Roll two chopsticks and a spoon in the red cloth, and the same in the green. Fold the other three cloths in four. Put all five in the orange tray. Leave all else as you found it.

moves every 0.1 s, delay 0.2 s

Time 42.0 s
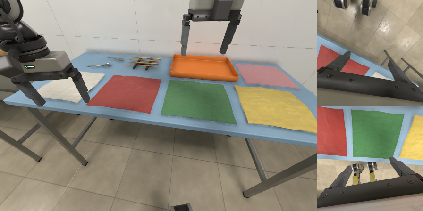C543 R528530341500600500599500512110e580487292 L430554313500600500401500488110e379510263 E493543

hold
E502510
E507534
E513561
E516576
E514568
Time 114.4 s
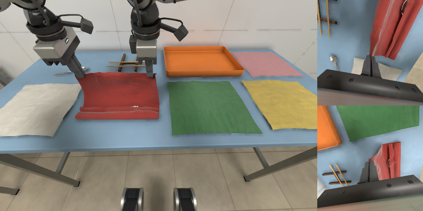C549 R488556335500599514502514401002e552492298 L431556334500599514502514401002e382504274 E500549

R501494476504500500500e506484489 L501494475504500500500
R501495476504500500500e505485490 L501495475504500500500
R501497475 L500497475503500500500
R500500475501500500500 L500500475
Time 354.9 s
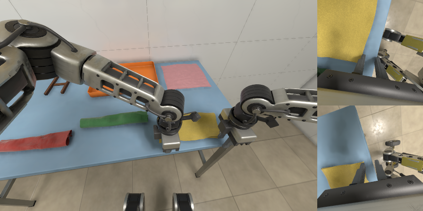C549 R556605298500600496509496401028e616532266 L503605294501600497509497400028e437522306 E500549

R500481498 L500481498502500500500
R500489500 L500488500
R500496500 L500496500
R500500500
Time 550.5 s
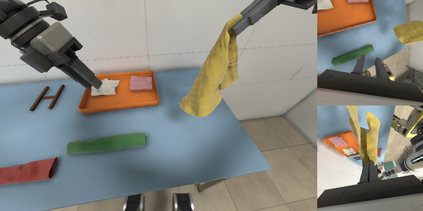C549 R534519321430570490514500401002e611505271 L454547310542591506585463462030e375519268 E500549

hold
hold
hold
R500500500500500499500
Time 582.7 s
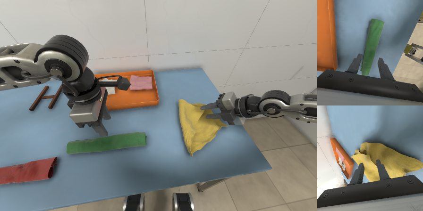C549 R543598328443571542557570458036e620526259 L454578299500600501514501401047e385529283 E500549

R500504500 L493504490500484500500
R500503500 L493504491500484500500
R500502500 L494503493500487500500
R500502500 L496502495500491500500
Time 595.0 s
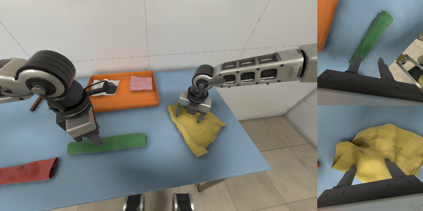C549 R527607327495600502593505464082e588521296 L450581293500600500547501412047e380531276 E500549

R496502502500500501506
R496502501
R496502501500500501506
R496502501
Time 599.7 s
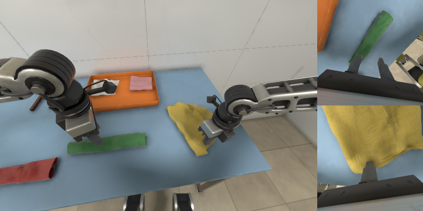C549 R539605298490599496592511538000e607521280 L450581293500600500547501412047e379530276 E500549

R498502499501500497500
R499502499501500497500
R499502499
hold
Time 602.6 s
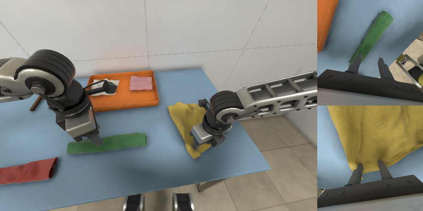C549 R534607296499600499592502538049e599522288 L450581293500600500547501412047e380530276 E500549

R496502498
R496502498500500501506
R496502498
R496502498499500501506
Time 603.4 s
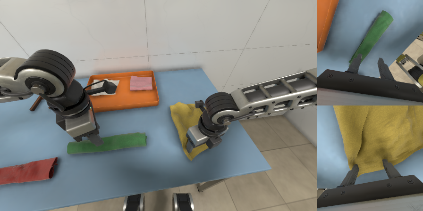C549 R531607295499600500592501538075e597522290 L450581293500600500547501412047e380530276 E500549

R496503498
R496503498500500500506
R496502498
R496502498499500501507
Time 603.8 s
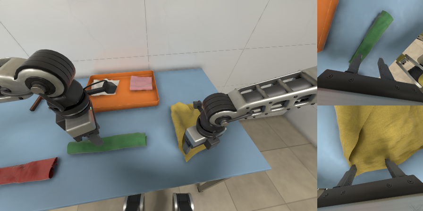C549 R530607295499600500592501538082e596522291 L450581293500600500547501412047e380530276 E500549

R496502497
R496502497500500500506
R496502498
R496502498499500501507
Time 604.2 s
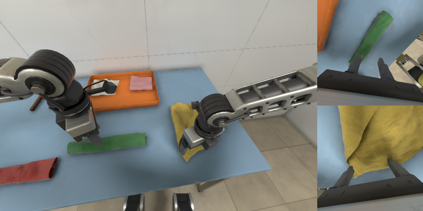C549 R528607294500600500592500538101e594523293 L450581293500600500547501412047e380530276 E500549

R496502498
hold
R498503499
R499503499500500501500
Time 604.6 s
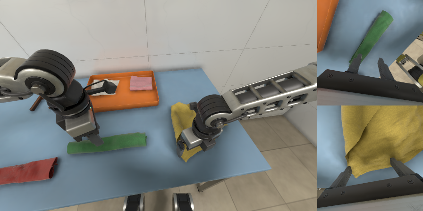C549 R527607293500600500592500538108e593523293 L450581293500600500547501412047e380530276 E500549

hold
hold
R499497499 L503500500
R499490499 L507500500
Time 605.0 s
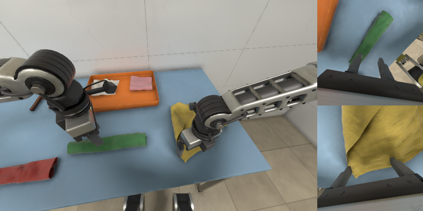C549 R526607293500600500592500538108e593523293 L450581293500600500547501412047e380530276 E500549

R500483500 L510500500
R501481500500501500495 L513500500
R502483502500506500500 L514500500500499500500
R504486503500512500494 L515501500
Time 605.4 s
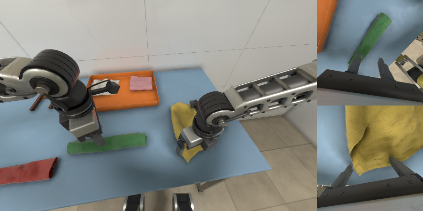C549 R526603293499600500592501538108e593521292 L452581293500600500547501412047e382531279 E500549

R508489505500515501500 L516501499500498500500
R513490508500516501494 L516501499
R517491510500517500500 L516502499500498500500
R519491512500517500494 L516502499500498500500
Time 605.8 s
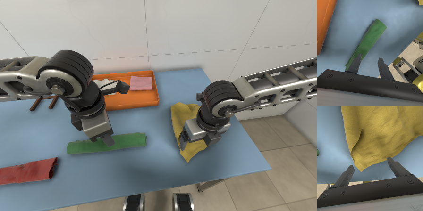C549 R528597294499600500597501524097e597518290 L459581292500600500549500413047e387531285 E500549

R521493513500517501500 L516502499500498500500
R522494514500516501494 L517503499
R521495514500516500500 L518503499500498500500e518499513
R520496514499517500494 L519503499
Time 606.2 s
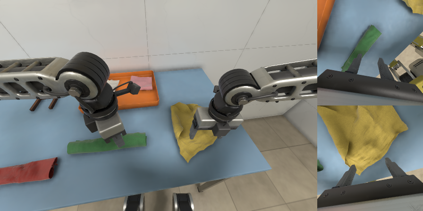C549 R536593299498600500600502499085e605517282 L465582292499600500551500414047e394533290 E500549

R518498513499517500500 L521503498500499500500
R517499513500516500494e506498491 L523504498500498500500
R516500513500516500500 L525504497
R515500514500517500495 L528505496500498500500
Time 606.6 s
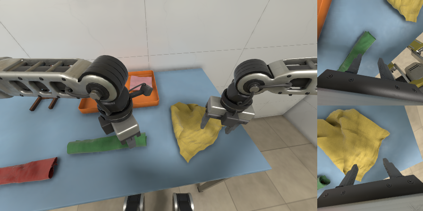C549 R545591305497600500597503475073e610517276 L474583291499600500553501415047e402533296 E500549

R515501515500517500500 L532506494
R515502515500516499495 L534507493501499500500
R514503514500516499500 L535507493501498499500
R513503514500517500494 L535508494
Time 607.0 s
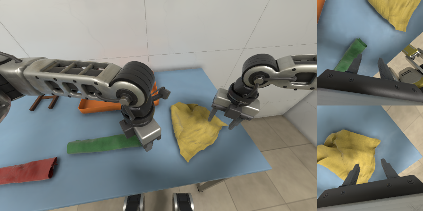C549 R551591311497600501587503452062e612517273 L486585289499600500555501417047e415535302 E500549

R511503513500517500500 L534509495500498500500
R509503511501516500496 L533509496
R505503507501515500500 L530510498500499500500
R503505504500513500500 L527512499500499500500
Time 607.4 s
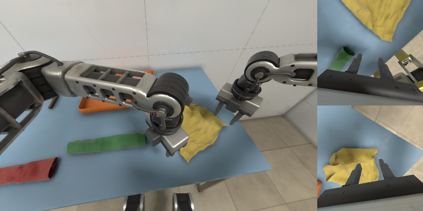C549 R557592317498600501573502431051e612518273 L501589287499600501557501418047e432537305 E500549

R501509502500508500500 L525514501
R501512500 L522515503
R500511500e499500502 L516514503
R500509500 L510510502501500499500
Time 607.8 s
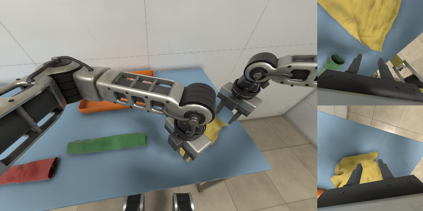C549 R559595319498600502559502419047e612519273 L513594286498600501559502419047e444540305 E500549

L505505501
hold
hold
hold
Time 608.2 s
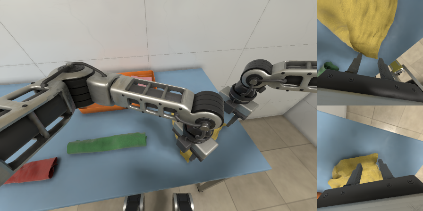C549 R559599319498600502559502419047e612520274 L518598287499600501559502419047e449542304 E500549

R502503499 L502504500
R503507498499500499496 L504507499500500500496
R505511496 L505510498
R505512496 L505511498499500500500
R503511497 L503511499
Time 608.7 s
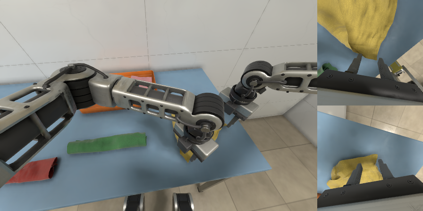C549 R560600318499600501559502419047e612520274 L519600287499600501559502419043e449543304 E500549

R501509499 L502510500
R500507500 L501508500
R500506501 L500506500
R500505500 L499504500
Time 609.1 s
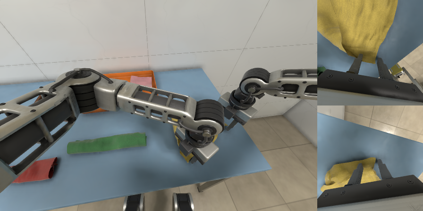C549 R561604317499600501559501419043e612522273 L520604287499600500559501419043e451545303 E500549

R500503500 L499503500
hold
hold
hold
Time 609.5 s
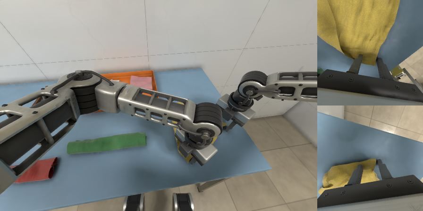C549 R561606317499600501559501419043e612523274 L520606287499600500559501419043e451546303 E500549

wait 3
R500502500 L500501500
R500503500 L500502500
R500503500
R500503500
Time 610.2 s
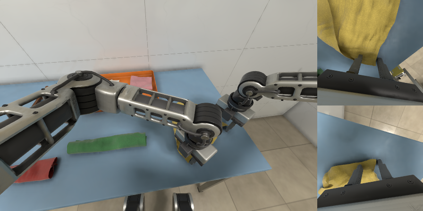C549 R561607317499600501559501419043e612523274 L520607287499600500559501419043e451546303 E500549

L501501500
L501502500
hold
R501502499
hold
R500502500
hold
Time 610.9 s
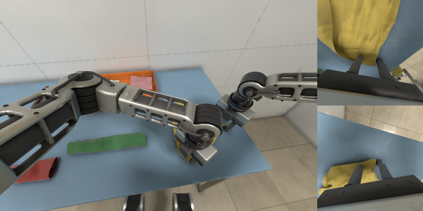C549 R561607318499600501559502419043e612523274 L520607287499600501559501419043e451546303 E500549

hold
R500502500499500500496 L500502501500500499496
R500502501 L499502502
R499502502499500500492 L498502502500500500493
R499502502 L498502502
R498502501500500500488 L498502502499500500495
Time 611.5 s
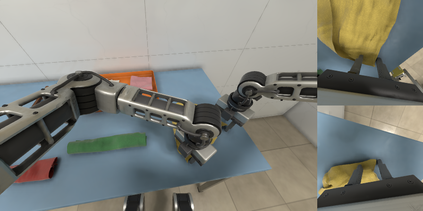C549 R561607318499600501559501419043e612523274 L520607287499600501559501419035e451546303 E500549

R498502501 L498502503
R498502502499500500495 L498502503500500500496
L498502503
R499502502500500500496 L498502502500500500496
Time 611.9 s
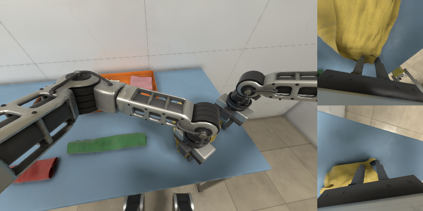C549 R560607319499600501559502419026e611523275 L520607288499600501559501419026e450546303 E500549

R499502502 L498502503
hold
R499503501
hold
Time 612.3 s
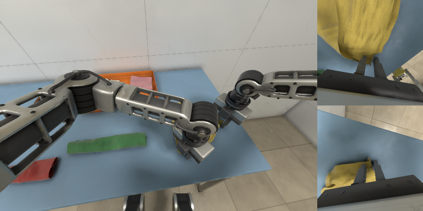C549 R560607320499600501559502419022e611523276 L519607289499600501558501419021e449546303 E500549

hold
hold
R500503500499500500495 L499503501500499500495
R499502501 L498503502
R499503501499500499495 L498503502499500500496
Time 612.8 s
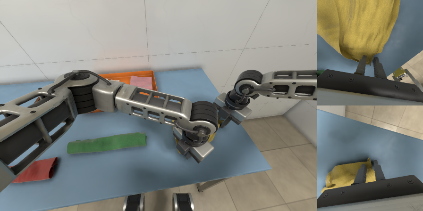C549 R559607320499600501559502419021e610523276 L519607289499600501559501419021e449546303 E500549

R499503502 L498502503
R499503502500500500497 L498502502500500500497
R498503502 L498503503
R498503502500500500497 L498502503500500500497
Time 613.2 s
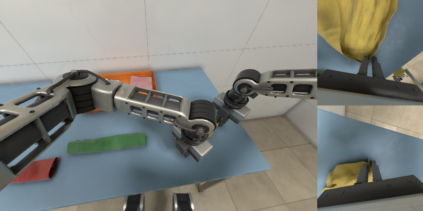C549 R559607321499600501559501419009e610523277 L518607290499600501559501419010e448546303 E500549

R498503502 L497502503
R499502502499500500497 L498502503500500500497
hold
R500503501 L499502502
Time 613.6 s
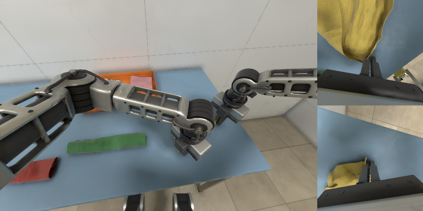C549 R558607321499600501559501419003e609523278 L518607290500600501559501419002e447546303 E500549

hold
R500502500 L499502501
R500502500500500500504
hold
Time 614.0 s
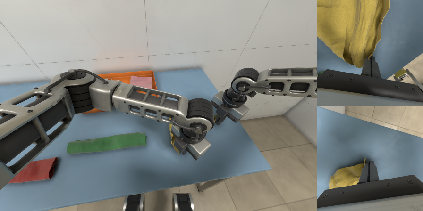C549 R558607322499600501559501419003e609523278 L518607291500600501559501419002e447546303 E500549

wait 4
R501500500 L499499501
R501496501 L499495501
R501490501500499499500 L498489502499499500500
R501485502500499499504 L498484502
R500482503500501499500 L498481504499501500500
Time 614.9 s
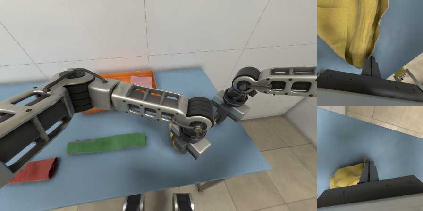C549 R558605322499600500559501419002e609523278 L517605291499600501559501419002e447545303 E500549

R501480503500502499500 L497480505500503500500
R500477505500504500500 L495477510500504500500
R500475507500506500500 L493475514500506501500
R500473509499507500500 L492472519500507501500
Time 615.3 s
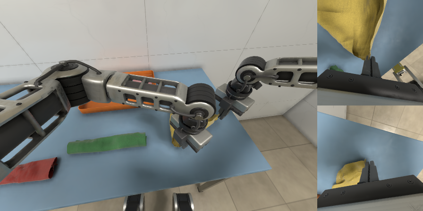C549 R558597323500600501558500418002e609520277 L516597293500600500557500418002e445541305 E500549

R499471509500507500500 L491471521500507500500
R499471509500507500500 L490472522500507500500
R499472510500507500500 L490473522500507500500
R499473510500508500500e494488504 L491473522500507500500
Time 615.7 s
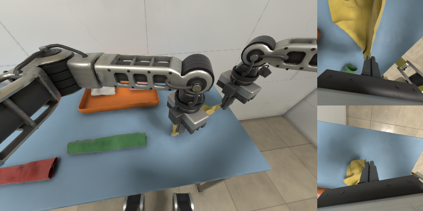C549 R558584327500600500548500412002e609515277 L512583302500600500547500412002e440533306 E500549

R498473510500508500500e494485503 L491474522500508500500
R498474509500508499500e494489504 L491474523500508501500
R498475509500508499500e494490504 L492474523500508501500
R498477509500508500500 L492476523500508500500
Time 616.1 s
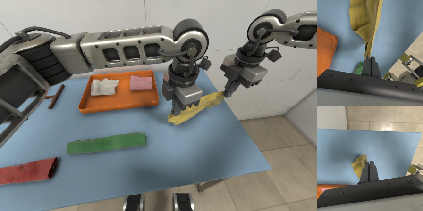C549 R557573330500600500539500408002e607511278 L509573311500600500538500408002e438528306 E500549

R497477510500508500500 L493477523500508500500
R497478509500507500500 L493479521500507500500e499483499
R498480509500506500500 L494480519500506500500e499479498
R499482508500506500500 L495481518500505500500e500483498
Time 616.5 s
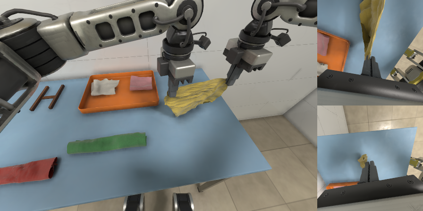C549 R556562335500600500526500404002e603506280 L505562321499600500526500403002e436520306 E500549

R499483507500505500500 L496483517500505500500
R499484507500505500500 L497485516500505500500
R498486507500505500500 L497486515500505501500e505489498
R499490506 L498489511501504501500e503486497
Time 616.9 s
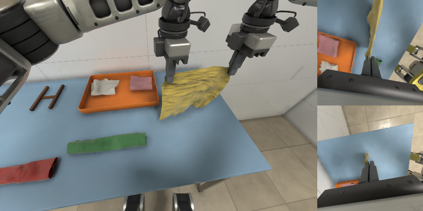C549 R556555338500600500520500402002e601504282 L504555328500600500520500402002e436515306 E500549

R500493504500502500500 L499493507e500488497
L499497504500501500500e501494499
hold
R500500500 L500500500
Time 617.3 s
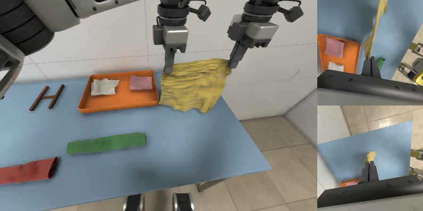C549 R555551340500600500515500401002e599502283 L503551332499600500515500401002e438509305 E500549

hold
hold
hold
hold
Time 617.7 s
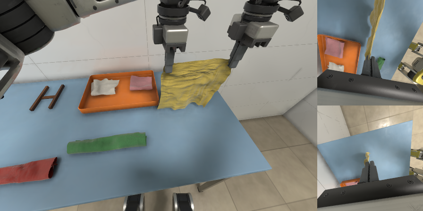C549 R555551340500600500515500401002e599502283 L503551332499600500515500401002e438509305 E500549

hold
hold
hold
hold
